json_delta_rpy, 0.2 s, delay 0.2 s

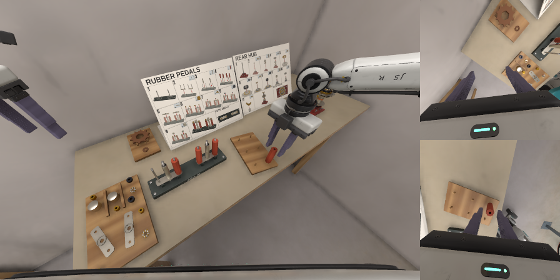R 462 -244 99, 0 0 -100, -85 -52 0, 42. L 433 453 228, 0 0 -100, -22 -97 0, 92. Base. Head -1 48. Camera 149 -1 498, 67 -1 -75, -2 -100 0

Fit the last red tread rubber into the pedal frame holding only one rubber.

{"right": {"position": {"x": -0.1, "y": 0.2, "z": -9.3}}}
